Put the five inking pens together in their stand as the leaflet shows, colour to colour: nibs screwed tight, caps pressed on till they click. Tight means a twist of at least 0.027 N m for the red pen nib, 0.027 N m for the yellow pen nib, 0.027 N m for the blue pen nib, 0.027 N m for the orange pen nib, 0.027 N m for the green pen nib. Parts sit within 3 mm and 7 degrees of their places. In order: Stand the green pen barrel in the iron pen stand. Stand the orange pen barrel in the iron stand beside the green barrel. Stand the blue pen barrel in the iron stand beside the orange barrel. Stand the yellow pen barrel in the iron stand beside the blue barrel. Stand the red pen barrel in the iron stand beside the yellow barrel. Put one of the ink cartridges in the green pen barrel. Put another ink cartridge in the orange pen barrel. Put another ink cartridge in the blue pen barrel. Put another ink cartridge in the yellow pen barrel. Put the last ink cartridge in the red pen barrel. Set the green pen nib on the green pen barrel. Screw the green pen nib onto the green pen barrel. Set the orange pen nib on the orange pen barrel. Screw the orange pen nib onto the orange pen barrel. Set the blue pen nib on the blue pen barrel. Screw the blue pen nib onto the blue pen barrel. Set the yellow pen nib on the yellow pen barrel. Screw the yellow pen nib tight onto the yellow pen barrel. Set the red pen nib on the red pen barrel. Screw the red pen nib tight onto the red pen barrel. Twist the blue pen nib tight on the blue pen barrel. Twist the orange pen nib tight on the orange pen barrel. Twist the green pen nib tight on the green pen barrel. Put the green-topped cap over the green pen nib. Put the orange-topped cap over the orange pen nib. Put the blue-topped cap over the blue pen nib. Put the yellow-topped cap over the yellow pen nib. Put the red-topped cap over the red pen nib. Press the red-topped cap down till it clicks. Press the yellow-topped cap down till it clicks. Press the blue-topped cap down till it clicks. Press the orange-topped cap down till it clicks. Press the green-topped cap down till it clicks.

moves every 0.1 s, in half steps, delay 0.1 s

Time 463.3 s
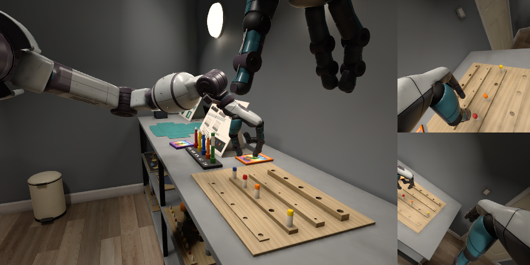C514 R528503326500600500593500537119t521486652i530630654m506630655e439450221 L541569442503600500402503521016t522468653i523416655m509446593e423534517

L526552429
L516550456
L507540479
L503524492
L500516500
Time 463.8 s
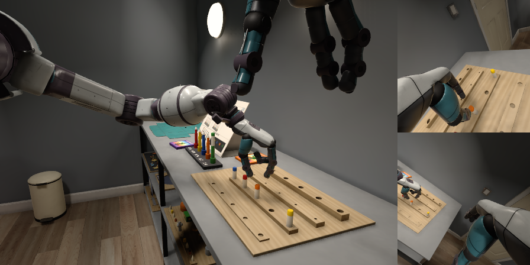C514 R529503326500600500593500537119t521486652i530630654m506630655e439451221 L545579431503600500402503521016t522468653i523416655m509446593e428540509

L500508500
hold
hold
hold
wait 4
L500512500
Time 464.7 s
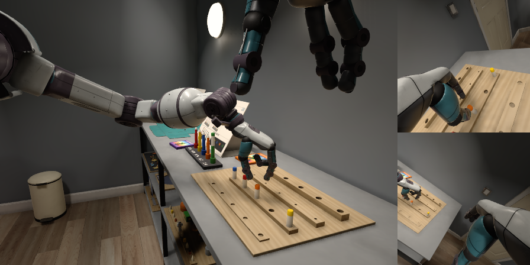C514 R529503326500600500593500537119t521486652i530630654m506630655e439451221 L545580431503600499402503521016t522468653i523416655m509446593e428541509

L502526502
L500538502
L500538500
L500534498e494510497
L500526500e496506499
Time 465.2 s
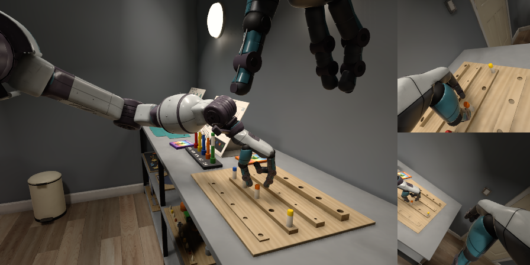C514 R529503327500600500593500537119t521486652i530630654m506630655e439451221 L545588431503600499402503521016t522468653i523416655m509446593e427544508

L500514502e496502501
hold
hold
hold
hold
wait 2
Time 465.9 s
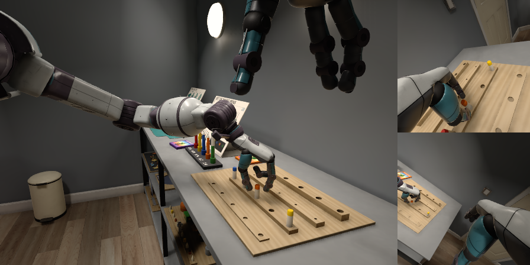C514 R529503326500600500593500537119t521486652i530630654m506630655e439451221 L545590431503600499402504521016t522468653i523416655m509446593e426544508

Lt500497500i501504500
Lt500495500i501506500
hold
Lt499496500i500505500
Lt499496500i500505500
Lt500496500i501505500
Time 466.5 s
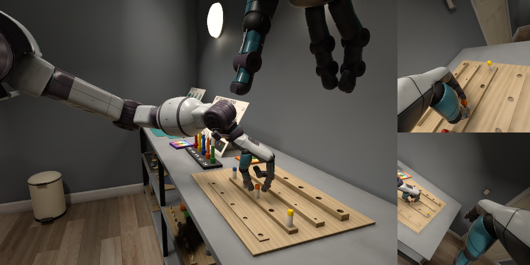C514 R529503326500600500593500537119t521486652i530630654m506630655e439451221 L545590432503600499402504521006t521462653i524424655m509446593e426544508

Lt500496500i501506500
Lt500496500i501506500
Lt500497499i500504499
Lt501492497i501508496m500500497
Lt502486496i502512495m500501496
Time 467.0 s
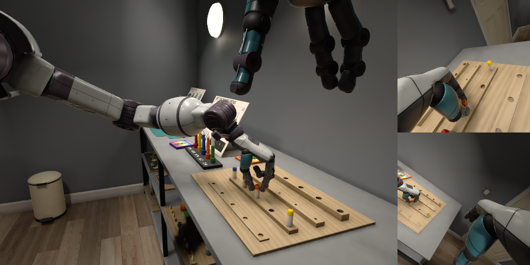C514 R529503326500600500593500537119t521486652i530630654m506630655e439451221 L545590431503600499402504521002t521460653i524428655m509446592e426544508

Lt502486496m500501496
L500492498i502512496m500500496
L500476498m500500496
L499454506m500500496
L494432517m500500496
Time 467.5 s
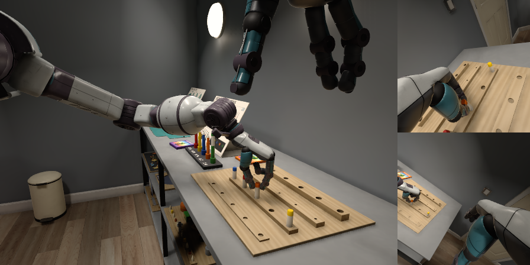C514 R529503326500600500593500537119t521486652i530630654m506630655e439451221 L545586432504600500402504521001t521458653i524428655m509446585e427543509

L485422536
L478422560m500500496e473456547
L471432581e458454555
L467440592e446458557
L465448596m500499498e440464554
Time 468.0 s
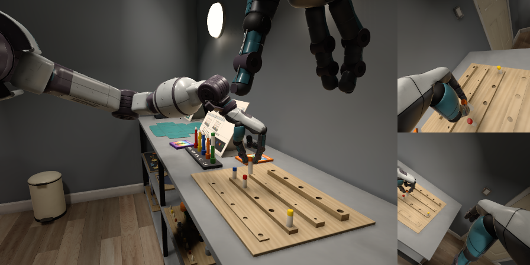C514 R529503326500600500593500537119t521486652i530630654m506630655e439451221 L539568447504600500402504521001t521458653i524428655m509446580e419533520

L464456598e436466552
L464460600e435468548
L464460600e434466543
L462466602e432468541
L462468602e432470537
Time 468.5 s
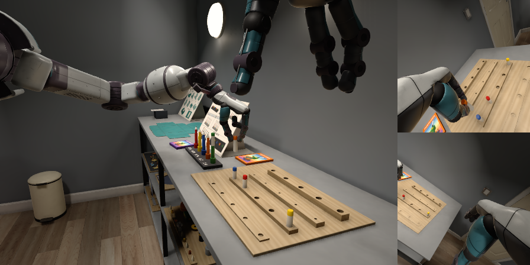C514 R529503326500600500593500537119t521486652i530630654m506630655e439451221 L530557472504600499402504521001t521458653i524428655m509445579e403525532

L462470604e433472533
L464468604e435470530
L464472604e436470528
L464476604
L462478604
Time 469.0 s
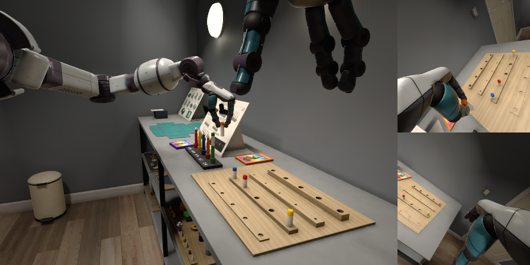C514 R529503326500600500593500537119t521486652i530630654m506630655e439451221 L521550498504600499402504521001t521458653i524428655m509445579e387518539

L461480606
L462488604
L464498604
L468512588e454484510
L477528567
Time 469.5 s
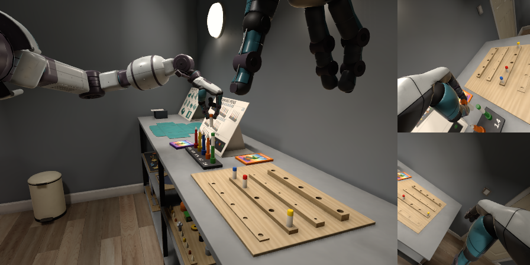C514 R528503327500600500593500537119t521486652i530630654m506630655e439451221 L512548524504600499402504521001t521458653i524428655m509445579e373513542

L486536541
L494532517
L497522506
L500514500
L500506500
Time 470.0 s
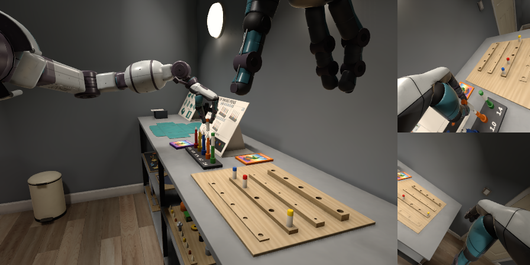C514 R529503326500600500593500537119t521486652i530630654m506630655e439451221 L510555529504600499402504521001t521458653i524428655m509445579e370514543

L500502500
hold
hold
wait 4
L502510502502500502500
L504522503
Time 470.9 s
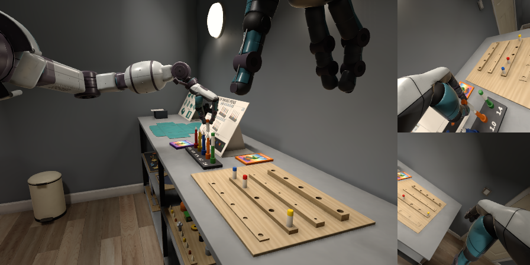C514 R528503326500600500593500537119t521486652i530630654m506630655e439451221 L510556529503600500402503521001t521458653i524428655m509445579e370514543

L504536503502500502500
L502542500
L500544500
L498540500
L500530500500500500500
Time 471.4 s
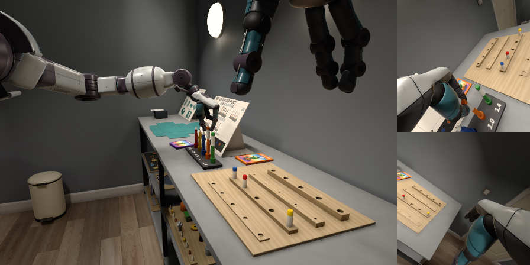C514 R529503327500600500593500537119t521486652i530630654m506630655e439451221 L510566530502600500402502521001t521458653i524428655m509445579e371518542

L500522500
L500512500
L500504500
hold
hold
Lt501493498i501506498
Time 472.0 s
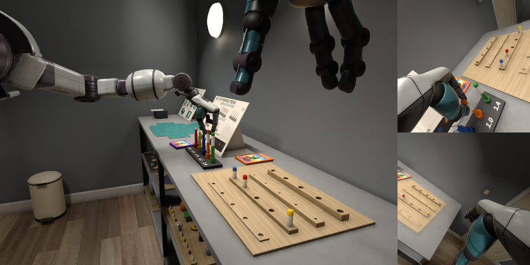C514 R528503326500600500593500537119t521486652i530630654m506630655e439451221 L510568530502600500402502521002t521459653i524428655m509445579e371519542

Lt500501500i500501500
Li500499500
hold
Lt500501500i500499500
Li500499500
Lt500505500i499495500m500500501
Lt501508500i499490500m500502504
Lm500501509
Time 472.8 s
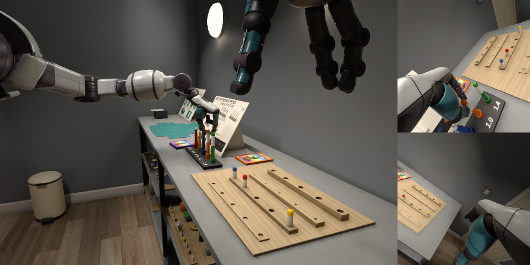C514 R529503327500600500593500537119t521486652i530630654m506630655e439451221 L510569530502600500402502521008t521463653i524424655m509445580e371519541

Lt500503500i499495500m500500506
Lm500500503
Lm500500503
hold
Lm500500503
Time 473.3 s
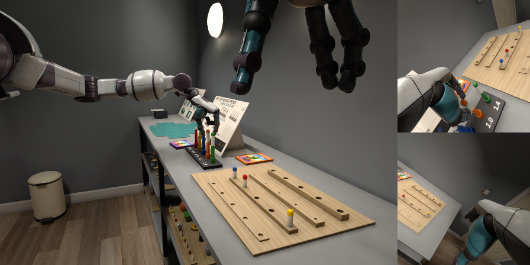C514 R529503326500600500593500537119t521486652i530630654m506630655e439451221 L510568529502600500402502521016t521468653i523417655m509446589e371519542

Lm500500503
hold
Lm500499503
L500498500
L500486500
L500470500
L500452498
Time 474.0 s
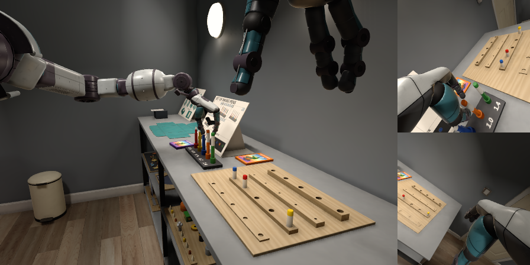C514 R529503327500600500593500537119t521486652i530630654m506630655e439451221 L510566530502600500402502521016t521468653i523417655m509446593e371518542

L503444490
L513450463e516484502
L525466435
L534488410
L540502400
